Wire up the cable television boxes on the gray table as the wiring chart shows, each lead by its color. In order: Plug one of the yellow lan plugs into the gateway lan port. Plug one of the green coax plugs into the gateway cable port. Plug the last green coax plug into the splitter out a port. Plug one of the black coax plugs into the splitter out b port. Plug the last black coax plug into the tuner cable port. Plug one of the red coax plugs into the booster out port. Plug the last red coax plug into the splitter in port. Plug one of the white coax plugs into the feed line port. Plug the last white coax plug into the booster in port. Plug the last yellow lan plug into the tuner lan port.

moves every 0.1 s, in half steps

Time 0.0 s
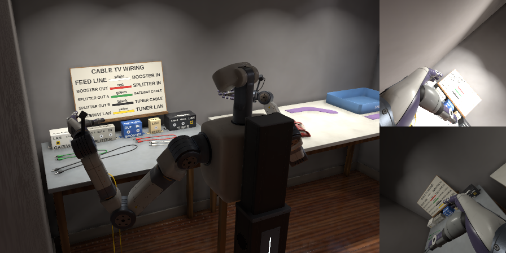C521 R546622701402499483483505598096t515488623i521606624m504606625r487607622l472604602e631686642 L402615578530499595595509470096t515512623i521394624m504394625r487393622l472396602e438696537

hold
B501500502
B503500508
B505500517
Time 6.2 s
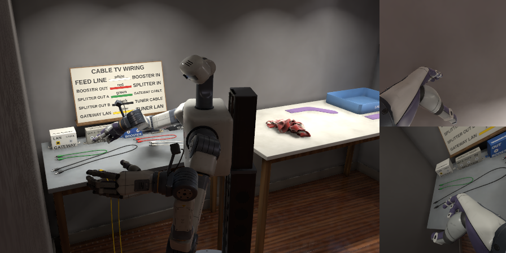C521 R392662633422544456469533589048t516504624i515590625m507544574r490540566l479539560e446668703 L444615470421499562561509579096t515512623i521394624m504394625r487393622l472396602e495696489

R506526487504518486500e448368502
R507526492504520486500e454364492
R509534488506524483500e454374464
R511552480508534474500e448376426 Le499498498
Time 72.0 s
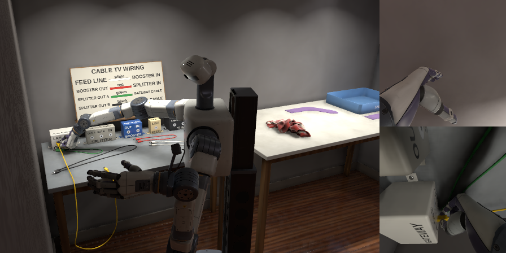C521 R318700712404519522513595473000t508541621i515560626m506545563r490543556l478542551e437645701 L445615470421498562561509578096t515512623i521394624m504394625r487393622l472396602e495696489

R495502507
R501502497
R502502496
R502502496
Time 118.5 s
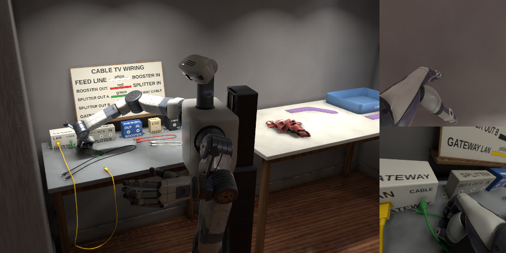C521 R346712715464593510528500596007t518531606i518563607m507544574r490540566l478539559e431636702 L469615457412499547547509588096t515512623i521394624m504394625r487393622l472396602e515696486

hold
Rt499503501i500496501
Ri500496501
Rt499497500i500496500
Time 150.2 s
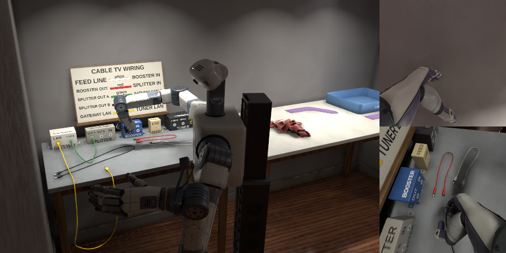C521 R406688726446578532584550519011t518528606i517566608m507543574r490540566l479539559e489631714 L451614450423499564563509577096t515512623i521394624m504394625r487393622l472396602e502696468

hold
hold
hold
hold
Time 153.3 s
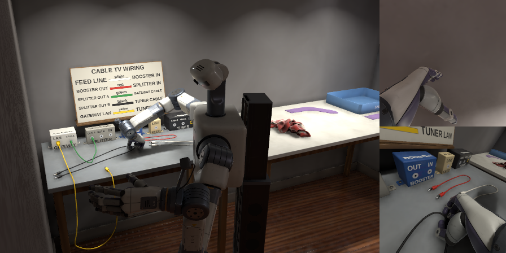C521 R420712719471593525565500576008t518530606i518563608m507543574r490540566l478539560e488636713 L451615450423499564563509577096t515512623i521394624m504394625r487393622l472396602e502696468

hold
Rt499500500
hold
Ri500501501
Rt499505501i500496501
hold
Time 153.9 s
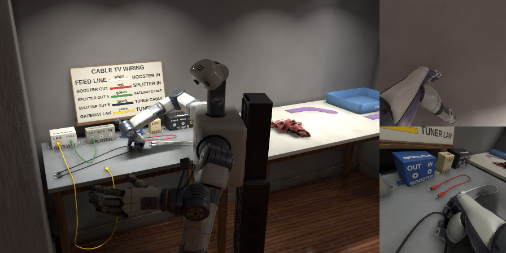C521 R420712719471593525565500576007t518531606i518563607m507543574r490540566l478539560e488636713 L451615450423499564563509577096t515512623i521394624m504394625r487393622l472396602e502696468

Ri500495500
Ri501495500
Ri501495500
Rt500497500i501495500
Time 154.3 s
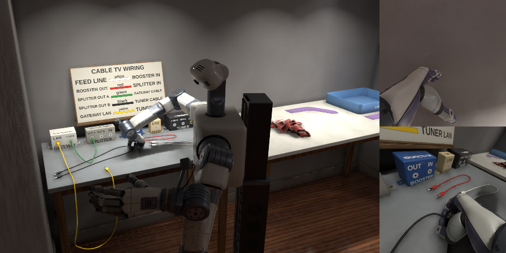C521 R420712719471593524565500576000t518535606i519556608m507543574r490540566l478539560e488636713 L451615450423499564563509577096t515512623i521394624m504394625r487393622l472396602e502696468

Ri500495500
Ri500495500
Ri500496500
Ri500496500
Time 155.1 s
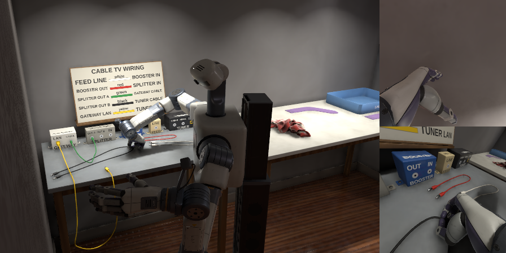C521 R420712719471593524565500576000t518534605i520549607m507543574r490540565l479539559e488636713 L451615450423499564563509577096t515512623i521394624m504394625r487393622l472396602e502696468

Rt500507498
Rt500507498i501494497m500500497r500500497l501500497
Ri501493496m500500497r500500497
Rm500500497l501500498
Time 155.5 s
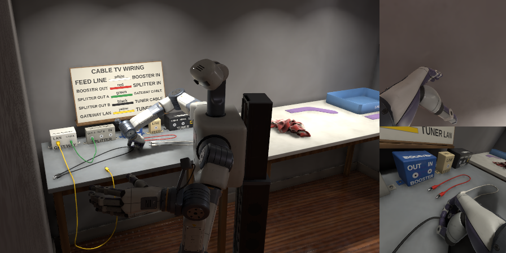C521 R420712719471593524565500576000t518535606i521550607m507543570r490540562l479539556e488636713 L451615450423499564563509577096t515512623i521394624m504394625r487393622l472396602e502696468

Rt500507497i501493496m500500497r500500497l500500498
R503504501m500500497l500500498
R512498493500502500500m500500497r500500497l500500498
R525492483499506498500m500500497r500501497l500501498
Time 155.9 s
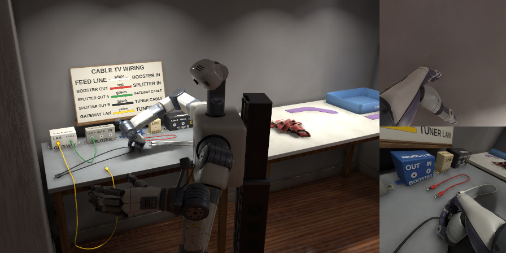C521 R421712719472593525566500575000t518535606i520550608m507543566r490540559l479539554e488636713 L451615450423499564563509577096t515512623i521394624m504394625r487393622l472396602e502696468

R545482474499512498500m500500497
R563476469499516498500t500505498i501494496m500501498l500501499
R577478469497520499500t500504499i501496498r499502499l500501499
R583484475497522499500i501495497m500501500r499502500l500501500
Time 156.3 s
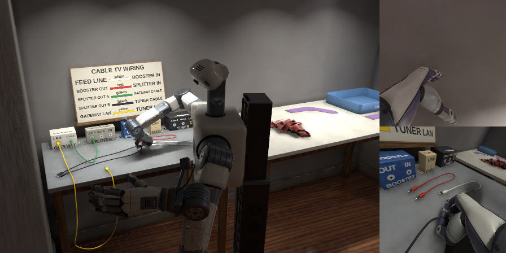C521 R436708712475593527575501566000t518535606i521550608m507544563r490542557l478541552e495635715 L451615450423499564563509577096t515512623i521394624m504394625r487393622l472396602e502696468

R590490483496524498500t500505498l500501500
R590494488496522498500t500506497i500494495r500501500
R593498493496522498500t500507497i500493495r500501499l500500499
R593502497498522497500i499494495m500501499l500500499
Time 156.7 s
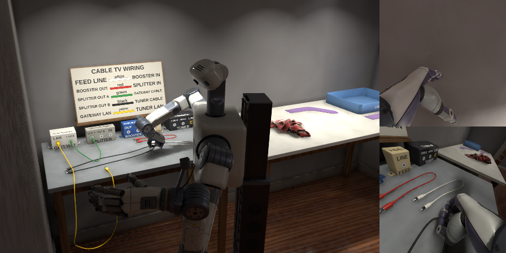C521 R455706710481594528585501553000t518535606i519549608m507545564r490543557l478541551e507636718 L451615450423499564563509577096t515512623i521394624m504394625r487393622l472396602e502696468

R591504501498520497500i501493495
R589506502496518498500t500505498i501495497
R591508505497518499500t499504498i499496497m500499501r500499501l501500501e582506501 Le500500500
R593510509499516498500m500499502e584504498
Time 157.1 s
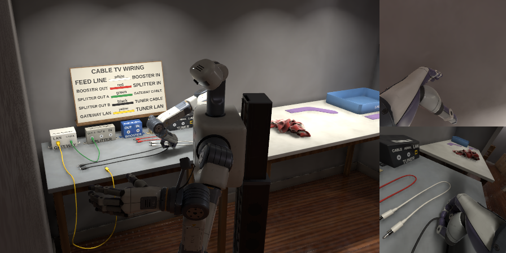C521 R474708710486595529591501542000t518535606i519550608m507545563r490543557l478541551e523636719 L451615450423499564563509577096t515512623i521394624m504394625r487393622l472396602e502696468

R589512511499514498500r500499502l501499502e579496494
R589514514498512497500m500500502e577476490 Le500500500
R578512515499510498500e569474488
R568512514499508498500e558472488
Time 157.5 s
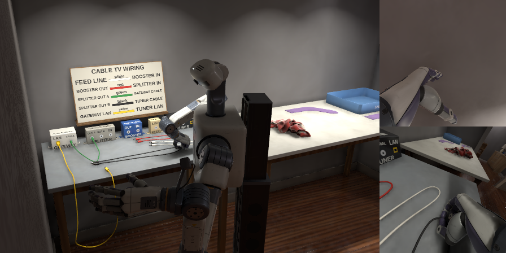C521 R492710713489595529594500534000t518536606i519550608m507544565r490542558l479540553e539633717 L451615450423499564563509577096t515512623i521394624m504394625r487393622l472396602e502696468

R551510512e538470490
R536506510
R518504503500502500500
hold
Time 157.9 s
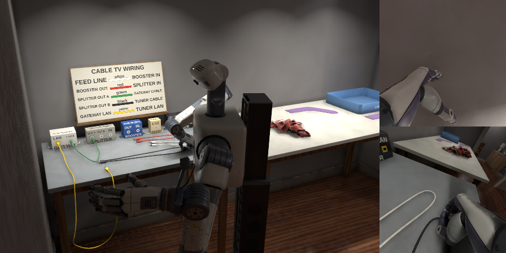C521 R498712715490595529595500533000t518536606i519550608m507544565r490542558l479540553e545628715 L451615450423499564563509577096t515512623i521394624m504394625r487393622l472396602e502696467

R500500500500500500500
hold
hold
hold
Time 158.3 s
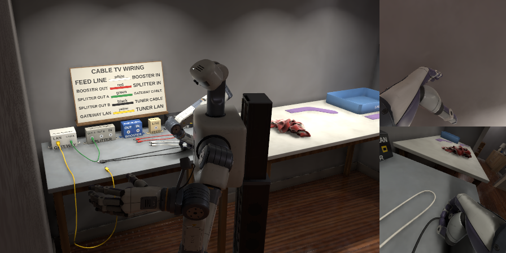C521 R498712715490595529594500533000t518536606i519550608m507544565r490542558l479540553e545628715 L451615450423499564563509577096t515512623i521394624m504394625r487393622l472396602e502696467

hold
hold
hold
hold
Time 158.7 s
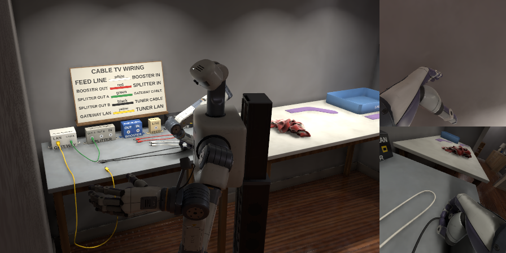C521 R498712715490595529594500533000t518536606i519550608m507544565r490542558l479540553e545628715 L451615450423499564563509577096t515512623i521394624m504394625r487393622l472396602e502696467

hold
hold
hold
hold
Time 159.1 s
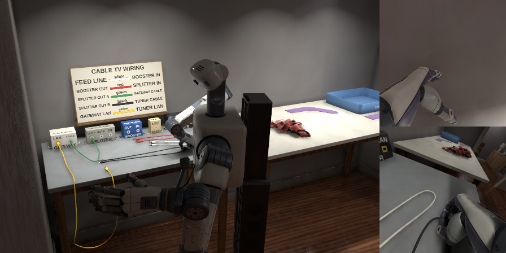C521 R498712715490595529594500533000t518536606i519550608m507544565r490542558l479540553e545628715 L451615450423499564563509577096t515512623i521394624m504394625r487393622l472396602e502696468

hold
hold
hold
hold
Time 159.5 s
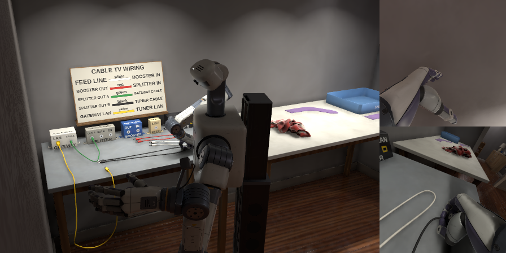C521 R498712715490595529594500533000t518536606i519550608m507544565r490542558l479540553e545628715 L451615450423499564563509577096t515512623i521394624m504394625r487393622l472396602e502696468

hold
hold
hold
hold
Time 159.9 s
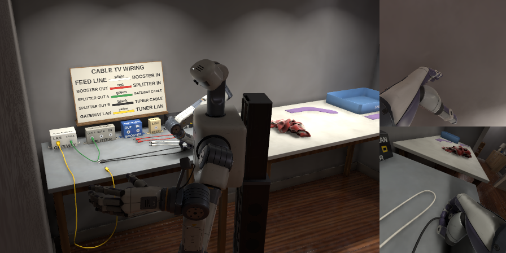C521 R498712715490595529594500533000t518536606i519550608m507544565r490542558l479540553e545628715 L451615450423499564563509577096t515512623i521394624m504394625r487393622l472396602e502696468

hold
hold
hold
hold
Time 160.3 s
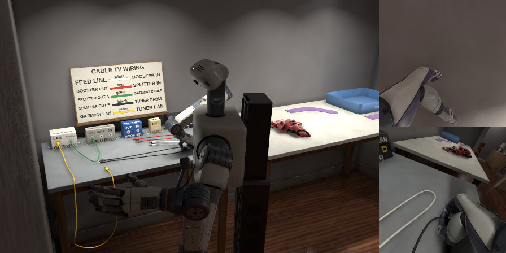C521 R498712715490595529594500533000t518536606i519550608m507544565r490542558l479540553e545628715 L451615450423499564563509577096t515512623i521394624m504394625r487393622l472396602e502696468

hold
hold
hold
hold
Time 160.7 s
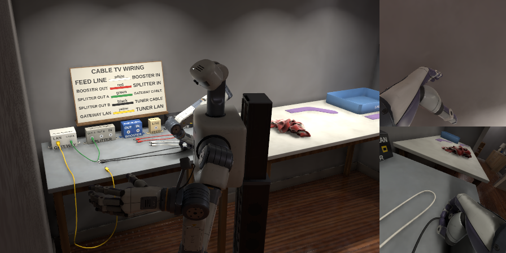C521 R498712715490595529594500533000t518536606i519550608m507544565r490542558l479540553e545628715 L451615450423499564563509577096t515512623i521394624m504394625r487393622l472396602e502696468

hold
hold
hold
hold
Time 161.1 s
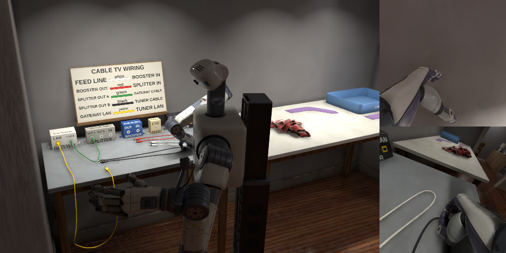C521 R498712715490595529594500533000t518536606i519550608m507544565r490542558l479540553e545628715 L451615450423499564563509577096t515512623i521394624m504394625r487393622l472396602e502696468

hold
hold
hold
hold
hold
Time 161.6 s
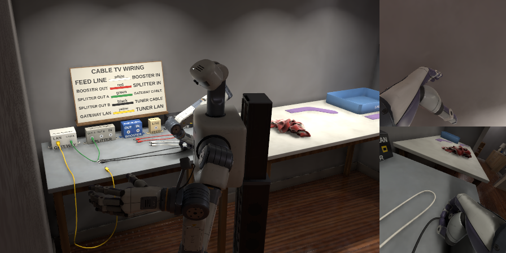C521 R498712715490595529594500533000t518536606i519550608m507544565r490542558l479540553e545628715 L451615450423499564563509577096t515512623i521394624m504394625r487393622l472396602e502696468

R514500504500502500500
R528498505500504500500
R542498506500508500500
R548500507500510500500
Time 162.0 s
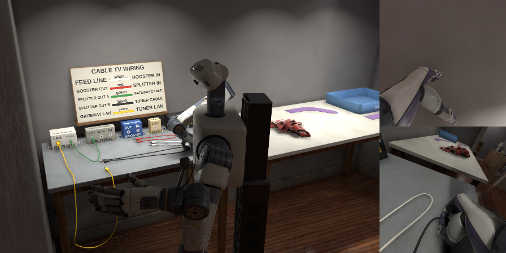C521 R503711715490595530595500530000t518536606i519550608m507544565r490542558l479540553e550626714 L451615450423499564563509577096t515512623i521394624m504394625r487393622l472396602e502696468

R539502508500508500500e533490486
R525502504e526494489
R513502502e515500494
hold
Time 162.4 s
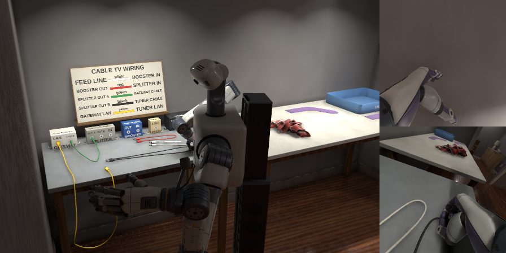C521 R510712716491595530596500527000t518536606i519550608m507544565r490542558l479540553e555625711 L451615450423499564563509577096t515512623i521394624m504394625r487393622l472396602e502696468

hold
hold
Rt500503499i501497498m500500501r500500501l500500501
Rt500498500i500506499m500500502r500500502l500500503
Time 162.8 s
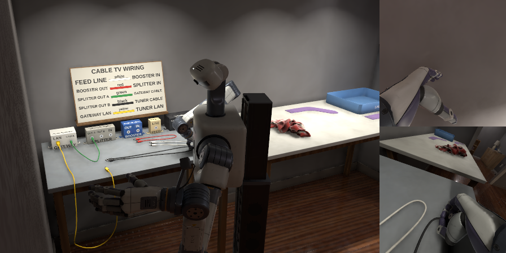C521 R510712716491595530596500527000t518536606i519550608m507544566r490542559l479540553e555625711 L451615450423499564563509577096t515512623i521394624m504394625r487393622l472396602e502696468

Rt499493501i498514500m500497505r500500504l500499503
Rt500491500i498517500m499499508r500498506
Rl500500502
Rt500495500i499506500l500500502
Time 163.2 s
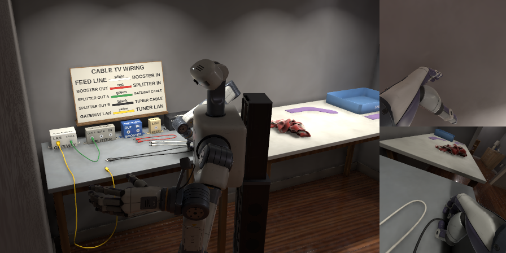C521 R510712716491595530596500527012t517528606i518566608m506543573r490540564l478540556e555625711 L451615450423499564563509577096t515512623i521394624m504394625r487393622l472396602e502696468

Rt500498500r500500502
Rr500500501l500500502
hold
Rl501500501
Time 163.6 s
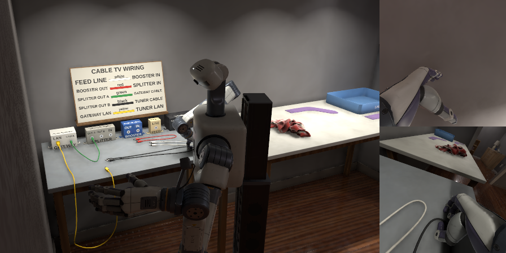C521 R510712716492595530596500527015t518526606i517568608m506543574r490540566l478540559e555625711 L451615450423499564563509577096t515512623i521394624m504394625r487393622l472396602e502696468

R500498500
Rl501499501
R500494500
R500484500
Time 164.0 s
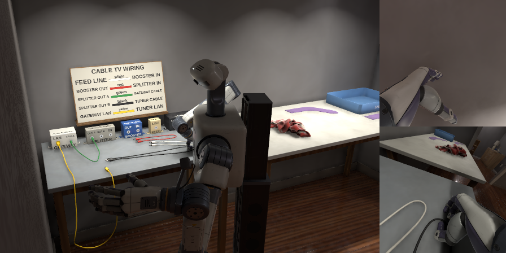C521 R510711716492595530596500527015t518526606i517568608m506543574r490540566l479539560e555625711 L451615450423499564563509577096t515512623i521394624m504394625r487393622l472396602e502696468

R500470500
R502456499e515474489
R502452499e512466489
R500460500e508472491
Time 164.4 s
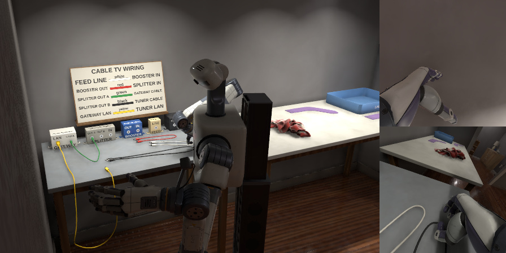C521 R510703716492595530596500527015t518526606i517568608m506543574r490540566l479539560e558620709 L451615450423499564563509577096t515512623i521394624m504394625r487393622l472396602e502696468

R500474500e508482493
hold
hold
hold
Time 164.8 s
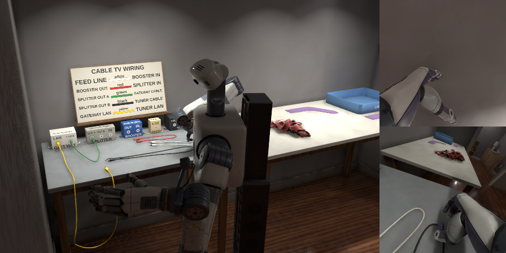C521 R510700716491595530596500527015t518526606i517568608m506543574r490540566l479539560e559618708 L451614450423499564563509577096t515512623i521394624m504394625r487393622l472396602e502696468

hold
R482498497t499494500i499506500e474496511
R463498491500498500500t498486507i498517509e452492521
R436498486500486500500t498483514i498521517e431492528
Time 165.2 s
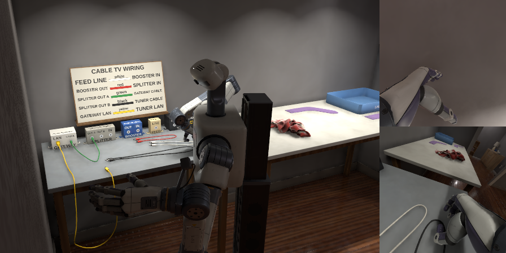C521 R506699715491595530596500527023t517520608i516574610m506543574r490540566l479539560e554617710 L451614450423499564563509577096t515512623i521394624m504394625r487393622l472396602e502696468

R417498481503474501500t499483516e421508532
R398496476504462502500e417528532
R387494473505454504500t499495504e419540528
R383494473505450504500e421544523
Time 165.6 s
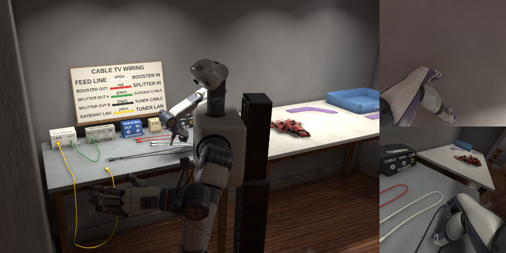C521 R483699710481594528584501554048t515504624i515590625m506543574r490540566l479539560e538622717 L451615450423499564563509577096t515512623i521394624m504394625r487393622l472396602e502696468

R382496471505446504500
R382494471506446506500
R383496473507446505500
R383496473507446505500
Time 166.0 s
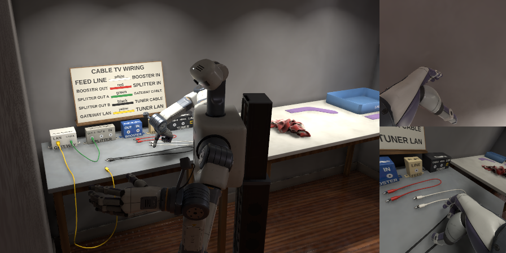C521 R457697704469592522557500582048t515504624i515590625m506543574r490540566l479539560e521630719 L451614450423499564563509577096t515512623i521394624m504394625r487393622l472396602e502696468

R383496473505444504500
R385496472505444504500
R383498473506442506500
R384498475506442506500
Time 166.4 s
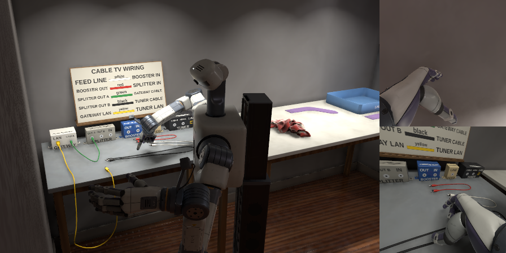C521 R432697698459591510520498598048t515504624i515590625m506543574r490540566l479539560e510637719 L451615450423499564563509577096t515512623i521394624m504394625r487393622l472396602e502696468

R384500475506442506500
R384502475506442506500
R389504476506446506500
R404506481505452504500e467508491
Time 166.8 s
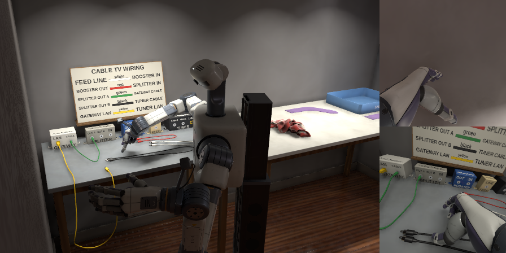C521 R408697692455589497480494598048t515504624i515590625m506543574r490540566l479539560e502641717 L451615450423499564563509577096t515512623i521394624m504394625r487393622l472396602e502696468

R424508484505462504500
R446508490502472503500
R466510494501482502500
R483506498501490502500
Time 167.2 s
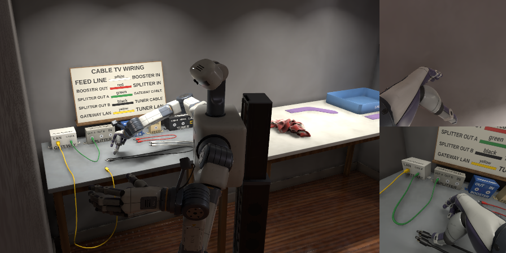C521 R399699690456589491464492593048t515504624i515590625m506543574r490540566l479539560e497643716 L451615450423499564563509577096t515512623i521394624m504394625r487393622l472396602e502696468

hold
hold
hold
R490502494
R479508487
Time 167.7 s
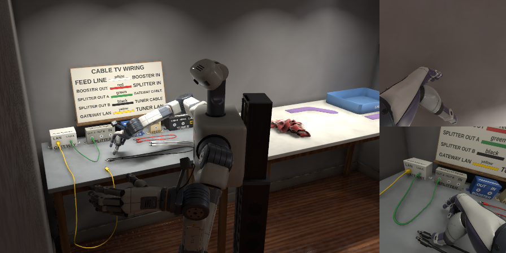C521 R397699689455589490462491592048t515504624i515590625m506543574r490540566l479539560e496643715 L451614450423499564563509577096t515512623i521394624m504394625r487393622l472396602e502696468

R475522484498502501500
R480534486
R489534493
R497524499
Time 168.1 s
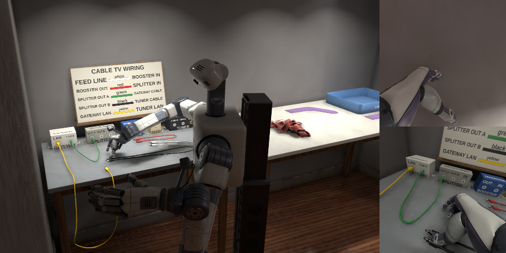C521 R393704687455589490463492593048t515504624i515590625m506543574r490540566l479539560e491647713 L451615450423499564563509577096t515512623i521394624m504394625r487393622l472396602e502696468

R501512509500506500500
R499508519502512499500
R499508522502514499500
R499508522502516499500
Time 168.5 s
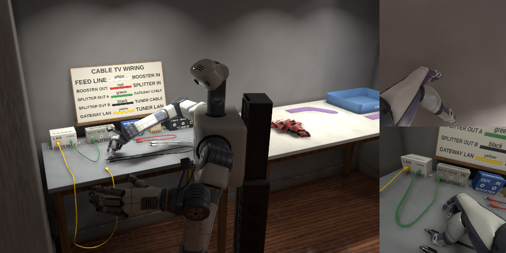C521 R393706689454589492469492595049t517502624i515590625m506543574r490540566l479539560e491647713 L451615450423499564563509577096t515512623i521394624m504394625r487393622l472396602e502696468

R500508521502516499500t497502501
R501504518502516499500
R502500515500516500500t499501500
R502500515500516500500t499502500
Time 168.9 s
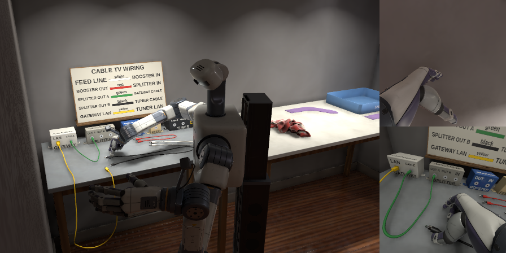C521 R393706693454589498480492598049t515503624i515590625m506543574r490540566l479539560e489648712 L451615450423499564563509577096t515512623i521394624m504394625r487393622l472396602e502696468

R502502515500516500500t498502500
R501500518500516500500
R499500519502514499500t498502500
R498502517503512501500
